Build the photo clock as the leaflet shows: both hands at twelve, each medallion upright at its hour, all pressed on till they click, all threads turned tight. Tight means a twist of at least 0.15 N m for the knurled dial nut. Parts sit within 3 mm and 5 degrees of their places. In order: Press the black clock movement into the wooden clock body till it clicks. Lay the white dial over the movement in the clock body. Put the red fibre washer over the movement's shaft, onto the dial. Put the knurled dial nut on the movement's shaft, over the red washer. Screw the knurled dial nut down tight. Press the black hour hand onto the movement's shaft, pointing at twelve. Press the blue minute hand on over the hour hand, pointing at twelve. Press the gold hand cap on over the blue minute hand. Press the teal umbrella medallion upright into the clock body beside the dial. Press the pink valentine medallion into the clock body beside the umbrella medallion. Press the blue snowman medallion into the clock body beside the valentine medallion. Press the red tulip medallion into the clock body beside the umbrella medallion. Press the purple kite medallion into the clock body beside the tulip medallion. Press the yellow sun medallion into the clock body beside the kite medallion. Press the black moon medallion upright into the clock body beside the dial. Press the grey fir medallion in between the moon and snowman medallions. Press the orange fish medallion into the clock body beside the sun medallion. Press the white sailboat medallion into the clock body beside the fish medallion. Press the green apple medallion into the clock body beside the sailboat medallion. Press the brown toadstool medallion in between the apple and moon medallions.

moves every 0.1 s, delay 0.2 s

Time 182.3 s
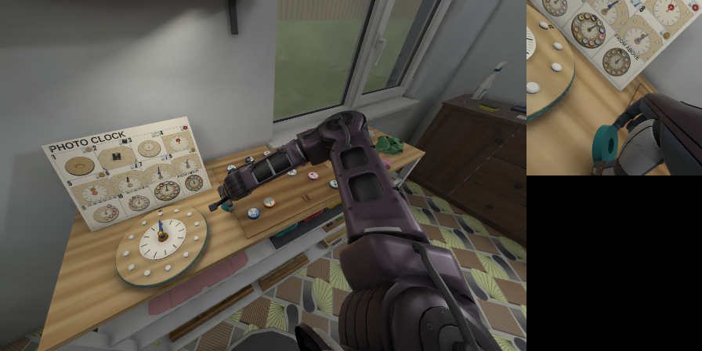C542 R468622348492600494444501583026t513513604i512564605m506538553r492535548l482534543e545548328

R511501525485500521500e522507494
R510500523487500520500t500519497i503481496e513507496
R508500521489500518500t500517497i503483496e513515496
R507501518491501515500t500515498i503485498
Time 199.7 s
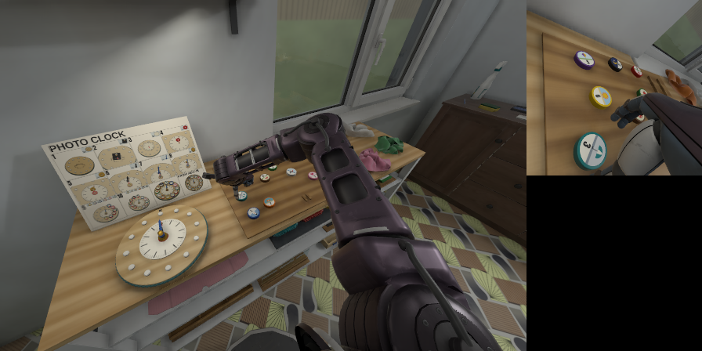C542 R478623365500600500531500595066t513500604i520579605m505578605r491534555l482533549e530548329

R499502499t500503500i500497500m500495500
R498511500i500495500m500495500
R497519500i500495500m500495500e490511501
R497521500t500504500i500496500m500495500e492509500
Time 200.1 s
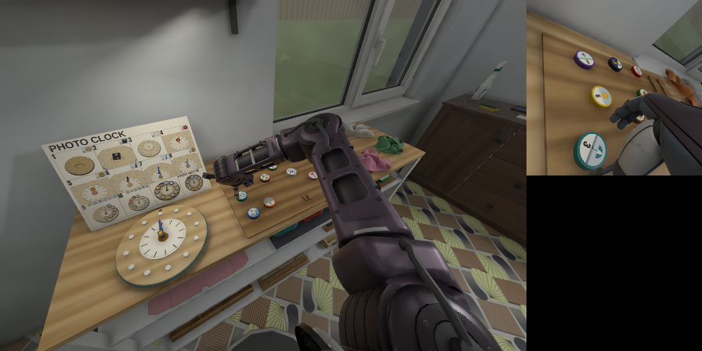C542 R478624365500600500531500595056t513505605i520575605m505574605r491534556l482533549e529549330

R498516499t500503500i500495500m500495500
R500510498t500503500i500495500m500495500
Rt500504500i500495500m500495500
Rt500504500i500495500m500495500
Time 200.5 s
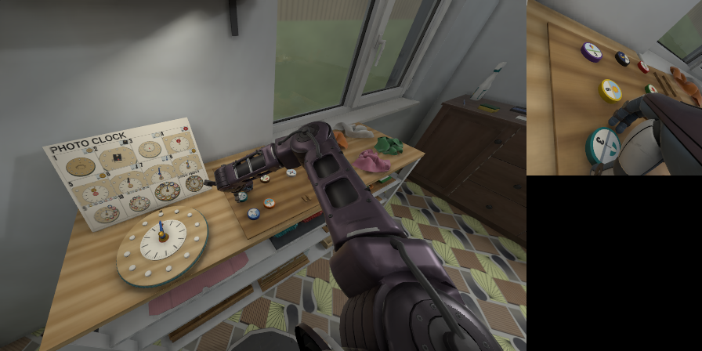C542 R477632365500600499531500595045t513510605i520569605m505568605r491534556l482533550e526553329

R499499499t500499500i500495500m500500499
Rt500502500i500499500m500499500
Rt500511499i499497500m500495499r500500498l501500499
Rt501520497i499493499m500491498l501500498
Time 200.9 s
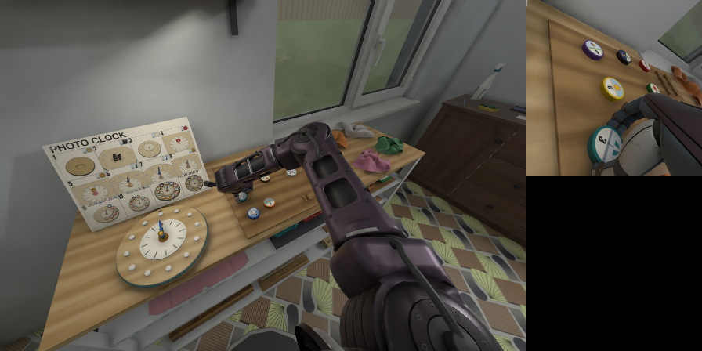C542 R477632365500600500531500595043t513510605i520564606m505565605r491534556l482533550e526553330

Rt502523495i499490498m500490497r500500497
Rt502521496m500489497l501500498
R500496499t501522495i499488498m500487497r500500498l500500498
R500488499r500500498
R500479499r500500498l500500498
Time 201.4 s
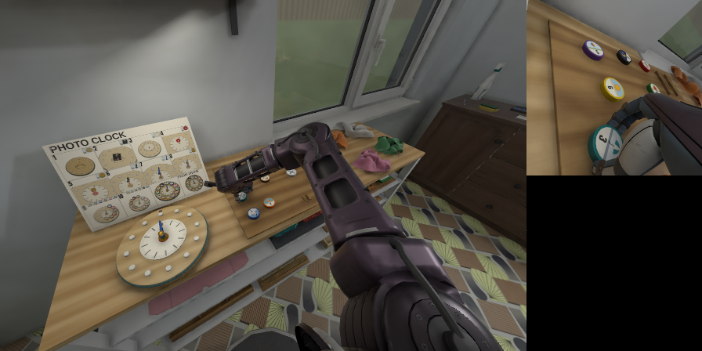C542 R477632365500600500531500595039t513513605i520565605m505564605r491534553l482533547e526553329

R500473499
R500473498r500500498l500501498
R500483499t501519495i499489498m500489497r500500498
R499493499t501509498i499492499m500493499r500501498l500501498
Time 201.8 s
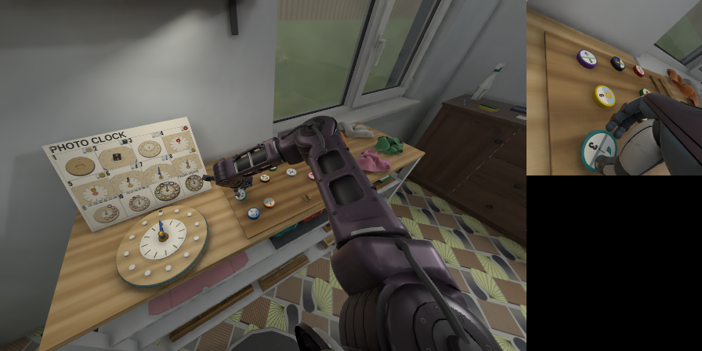C542 R477623365500600500531500595011t514530601i519555604m505554603r492534550l482534545e529548329

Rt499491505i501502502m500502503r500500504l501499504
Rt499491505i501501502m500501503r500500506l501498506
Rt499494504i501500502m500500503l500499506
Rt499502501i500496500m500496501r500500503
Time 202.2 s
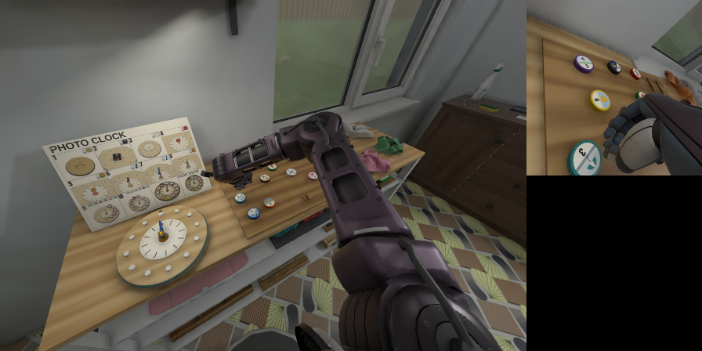C542 R477621365500600500531500595010t513529604i520552605m505551605r492534553l482533547e529547329

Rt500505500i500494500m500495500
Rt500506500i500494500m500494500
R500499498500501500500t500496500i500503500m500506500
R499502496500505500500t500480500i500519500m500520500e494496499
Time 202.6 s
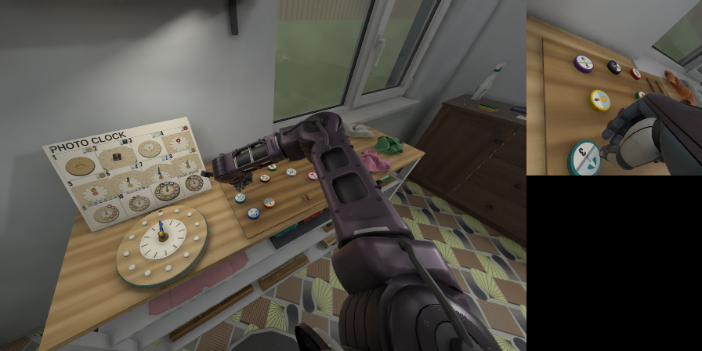C542 R477622365500600500531500595001t513532605i520547606m505546605r492534556l482533550e529547329

R498504493501509500500t500469500i501531500m500531500e486496499
R497505493501511500500i500525500e483494498
R498504493501510500500m500513499e485498499
R499503496500507500500i499504499e492499499
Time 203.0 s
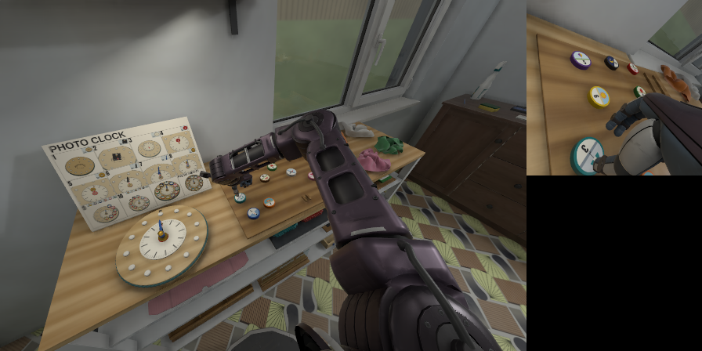C542 R476623363500600500540500592053t513507605i521573606m505573606r492534556l482533550e525546329

R500501497
hold
hold
R500499499
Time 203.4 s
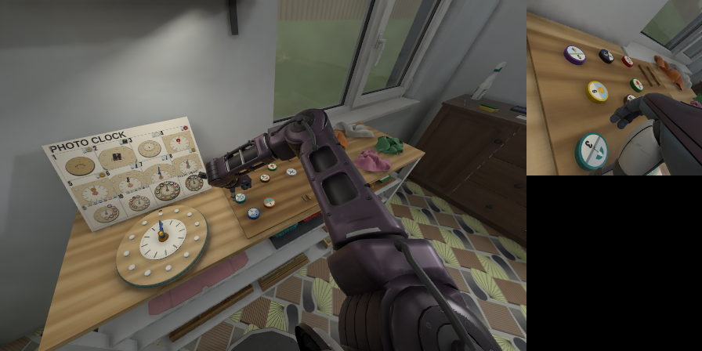C542 R476624362500600500546500589063t513501605i520577605m505577605r492534556l482533550e523545329

R500504500t500504500i500495500m500495500
R499514500
R498520500i500495500m500495500
R498520500t500504500i500495500m500495500
R499514499t500504500i500495500m500495500
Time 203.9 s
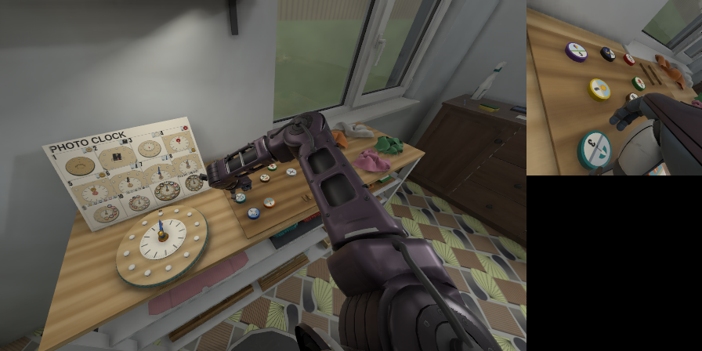C542 R476628363500600500546500589055t513505605i520572605m505572605r492534556l482533550e522549329

Ri500495500m500495500
Rt500504500i500495500m500495500
Rt500504500i500495500m500495500
Rt500504500i500495500m500495500
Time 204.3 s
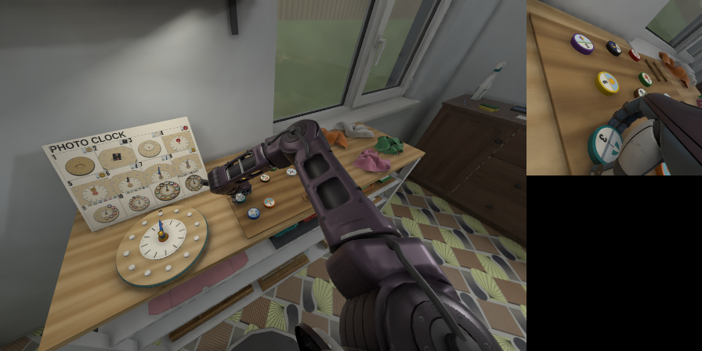C542 R476632363500600500545500589045t513509605i520566605m505566605r492534556l482533550e521551329

Rt500499500i501500500m500499500
Rt500508499i500497499m500497499r500500499l500500499
Rt501517498i499494499m500494498r500500497l501500498
Rt501523496i499490498m500491497
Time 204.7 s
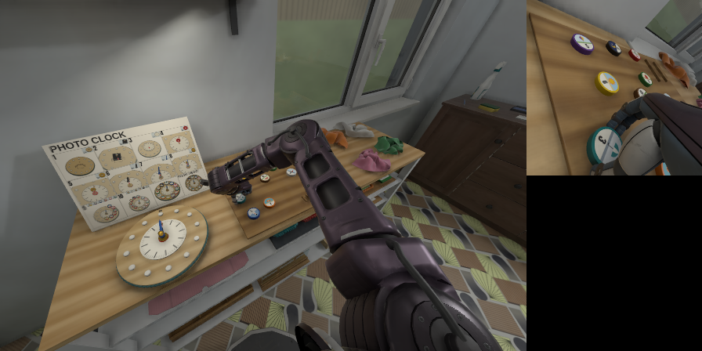C542 R476632363500600500545500589042t513509605i520564605m505564605r492534555l482533550e521551329

Rt501521496l501500498
R500495499t501522496i499488498m499488497r500500498l501500498
R500486499r500500498
R499477499r500500498l500500498
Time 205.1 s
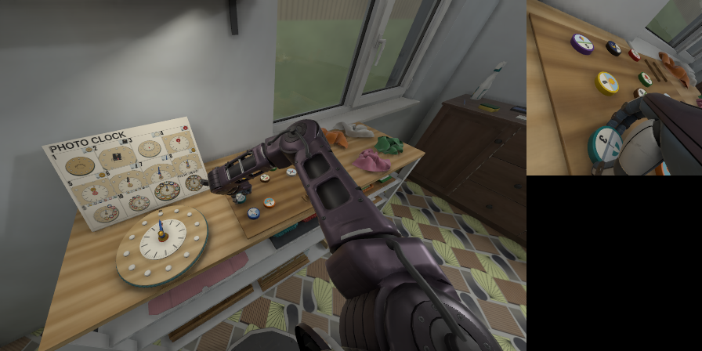C542 R476632363500600500546500589039t513512604i520564605m505564605r492534553l483533547e521551329

R499472499m500489497r500500498l500500498e503477498
R499476499e501480498
R500486499r500500498l500500498e500486498
Re500497500
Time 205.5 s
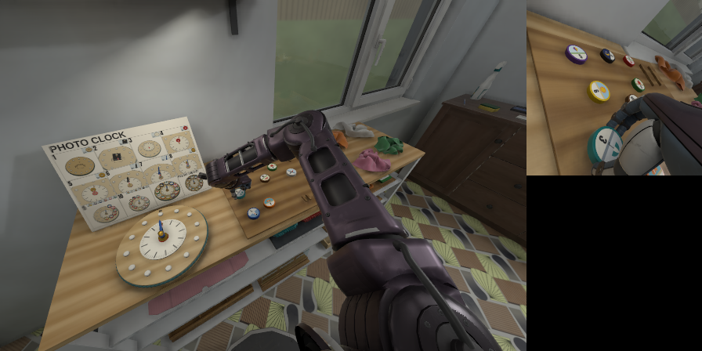C542 R476622363500600500545500589039t513511605i520563605m505563605r492534550l482533545e522544329

hold
Rr500501499l500501499
R498499498500498500500
R494498494500489500500
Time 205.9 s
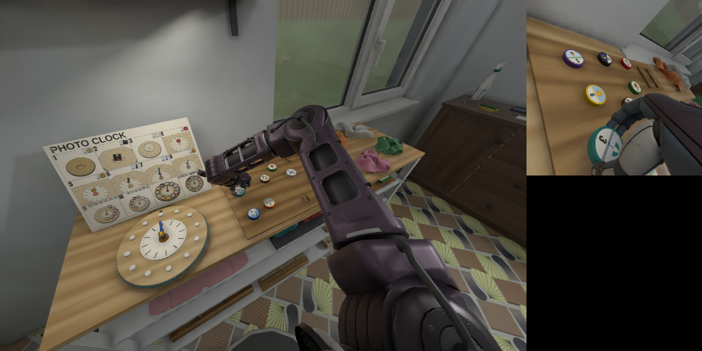C542 R476622363500600500546500589039t513511605i520563605m505563605r492534549l482533544e522544328

R489497489500478500500
R484496483500464500500r500501499l500501499
R479496478500453500500e523500501
R476496475500448500500e529509502
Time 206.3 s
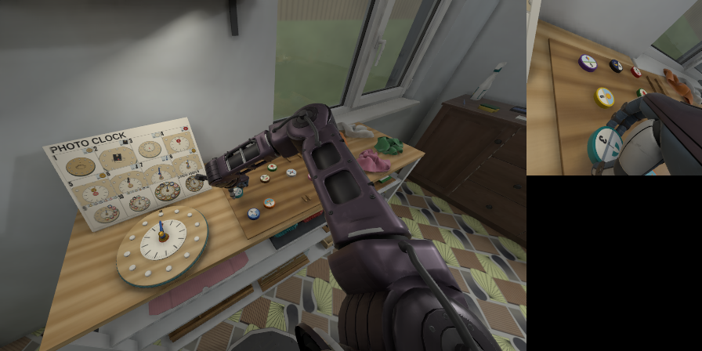C542 R471621359500600500512500599039t512511605i520563605m505563605r492535548l482535543e525542329

R475496475500446500500
R474496475500446500500e523510501
R474498475500446500500e515504500
R474499475500445501500e506503500
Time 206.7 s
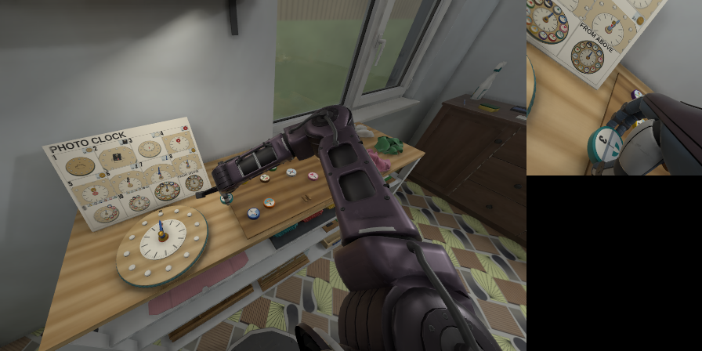C542 R463620350501600500452500588039t512511605i520563605m505563605r492535547l482535542e534544329

R476499475499446501500e497494499
R479499478499453501500e487490499
R481499483500461501500e484495500
R482499485500465501500e491513502
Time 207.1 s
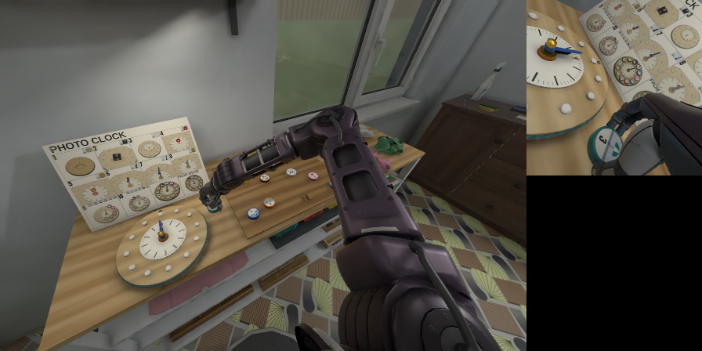C542 R454619341501600500407501536039t512511605i520563605m505563605r492535547l482535542e533543329

R482501483500464500500e497540504
R482502481500460500500e493548503
R483502482499461501500
R484501484499466501500
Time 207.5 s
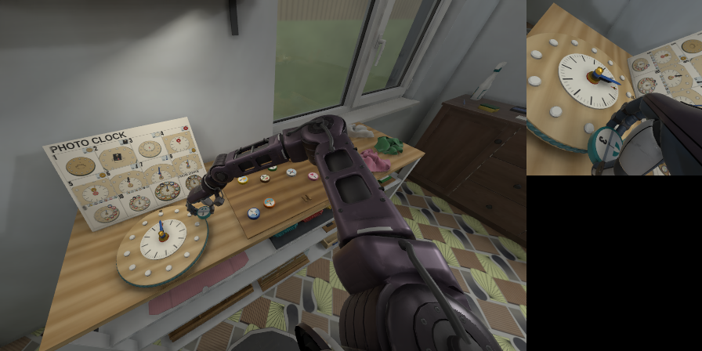C542 R447620335501600500401501488039t512511605i520563605m505563605r492535547l482535542e530553330

R489499488500476501500
R495500493
hold
hold
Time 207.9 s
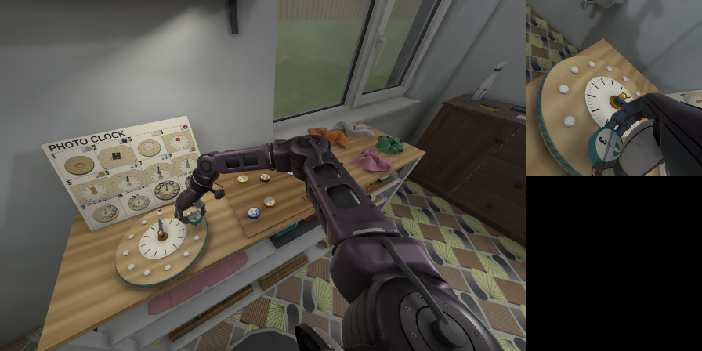C542 R442619331500600500411499455039t512511605i520563605m505563605r492535547l482535542e525560329

hold
hold
R499508499500504500500
R498516500500508500500e499502499
R499519500500508500500
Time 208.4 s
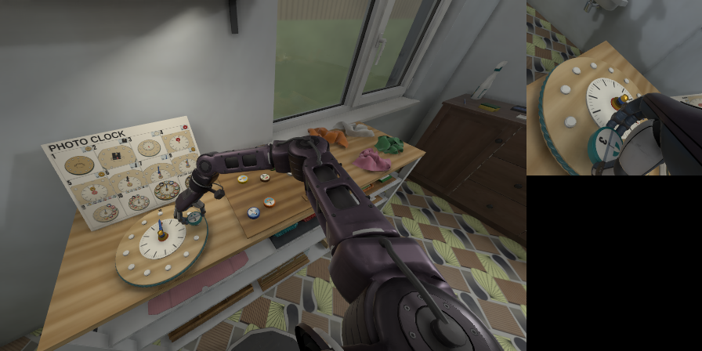C542 R442620331499600500410499456039t512511605i520563605m505563605r492535547l482535542e525560329

R499513499
R500508498
hold
hold
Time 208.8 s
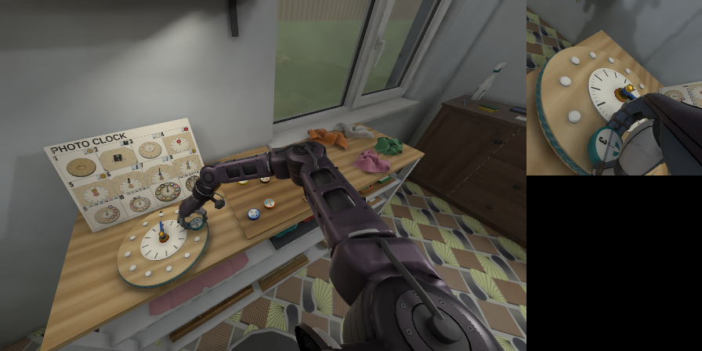C542 R442628331499600499407499463039t512511605i520563605m505563605r492535547l482535542e524564329

hold
R500500499t501511499i499494499m500495499
R500501499t501500500i500499500m500499500
Rt500498500i500502500m500502500
R500499499t500496500i500504500m500504500
R500492499t500495500i500509500m500508500r500500501l500500501
R501485500t500496500l500499502
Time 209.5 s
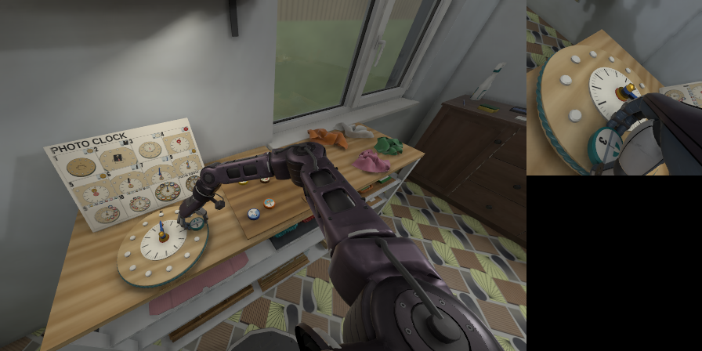C542 R442628331499600500407499463044t513508605i520565605m504565605r492535547l482535542e524564329

R507486503t500499500i500504500m501504500r500499505l500498505
R514493505t500501500r500499504l500499503
R518499507t500502500
R518503507r500500502l501499502
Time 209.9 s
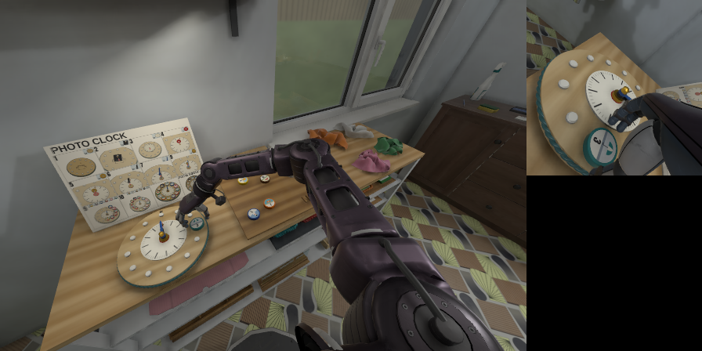C542 R446624333499600500407499463053t513506605i520571605m505571605r492534552l482533546e527562329

R512506504r500500504l501499504
R505509501
R500510499l500500501
R500512499i499500500l500500501
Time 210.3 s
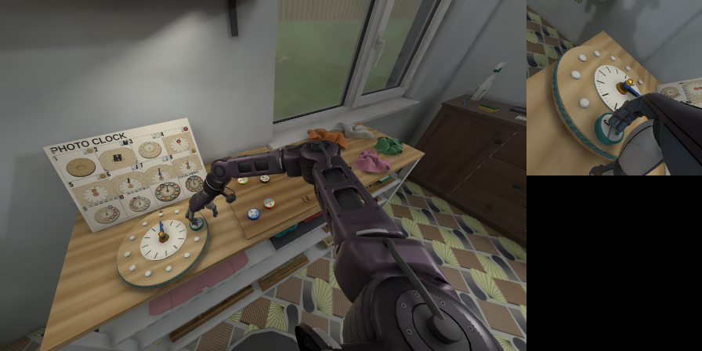C542 R449626334499600500407499463052t513507605i521571605m506571605r492534555l482532550e531563329

R500513499
R500511500
R500503500i499501501e496495501
R500494500i499502501m500502502
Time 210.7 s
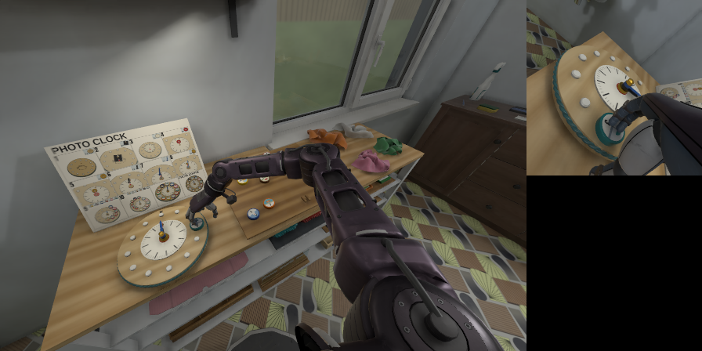C542 R449626335497600499407497463051t513507605i520570605m505570604r492534556l482532550e531565330

R500485500
R500479499
R500484498501500499500i501499500m500499500
Rm500499499
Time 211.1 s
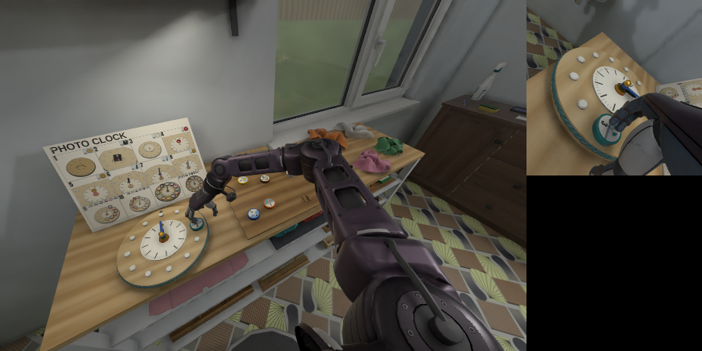C542 R450622334499600499407499463053t513507605i519572606m505572606r492534556l482532551e532560329

R499499499
hold
hold
R510498504500505500500t500495500i500506500m500506500
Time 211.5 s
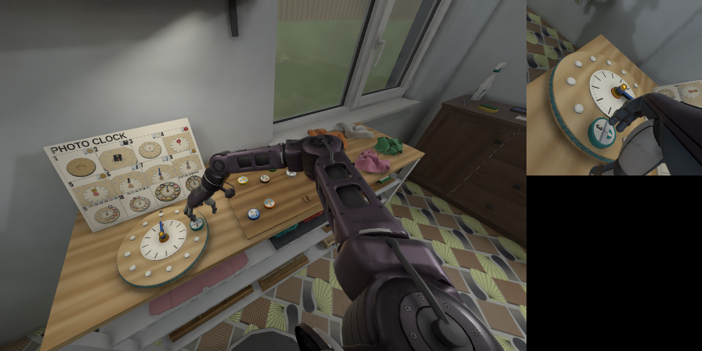C542 R450620334500600500407500463052t513507605i520572606m505571605r492534556l482532551e532559329

R522498511500512500500
R539498521500521500500
R550497528500527500500t500498500e548486494
R559497533500532500500
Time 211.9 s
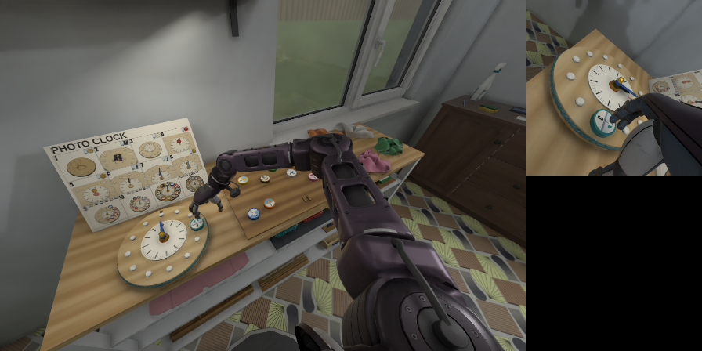C542 R457620339500600500403500476061t513503605i520577606m505577605r492534556l482532551e541558329

R562497535500534500500
R563499535500534500500
R564500535500534499500e544495481
R564500535500535499500e539494480
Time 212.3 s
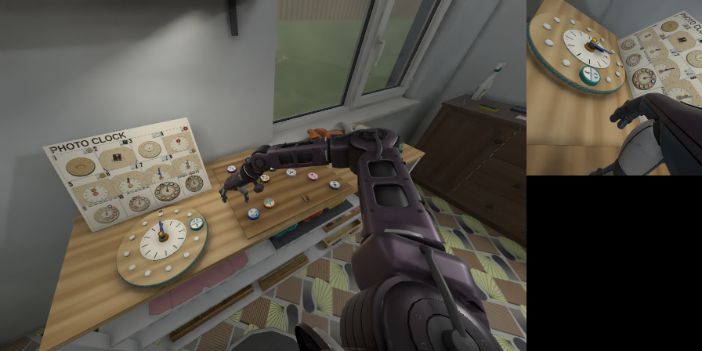C542 R481619352499600500402499520063t512502605i520577606m505577605r492534556l482532551e561553324

R563501535501535499500
R563502536501535500500
R562503536500534499500
R564505536500535499500
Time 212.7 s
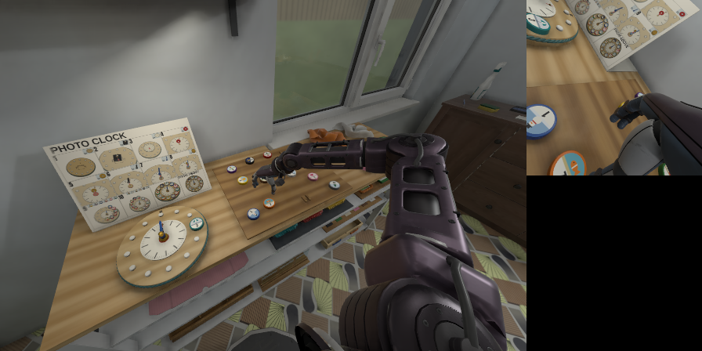C542 R505619366499600500422499562063t512502605i520577606m505577605r492534556l482532551e575552316

R563505536500535499500
R564505536501535499500e509503493
R563506536501534499500e503501498
R559507534501532499500e498500502
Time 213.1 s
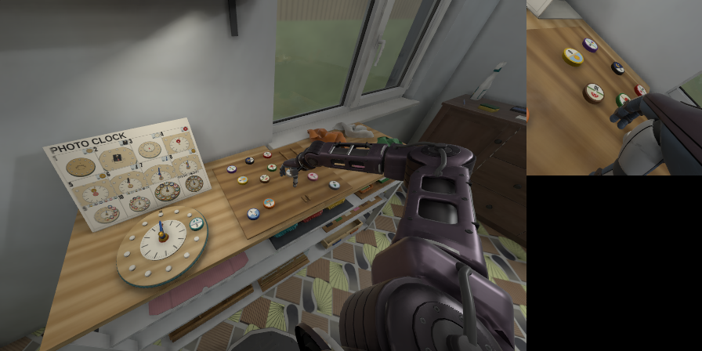C542 R530622381499600500458500591063t512502605i520577606m505577605r492534556l482532551e581554311

R553506531500530499500
R542505524500524499500
R527503516501516499500
R513501508501508499500
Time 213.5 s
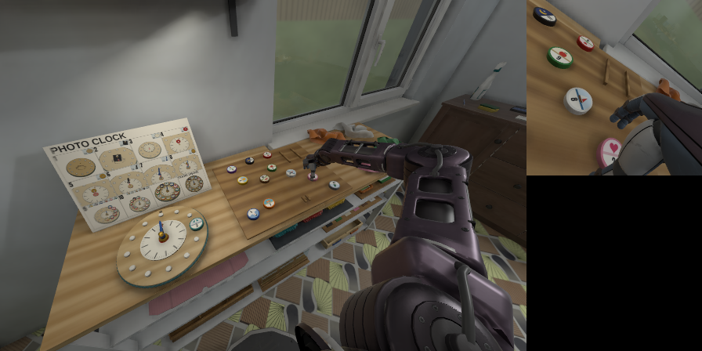C542 R551624393499600499496501600063t512502605i520577606m505577605r492534556l482532551e579555313

hold
hold
hold
hold
hold
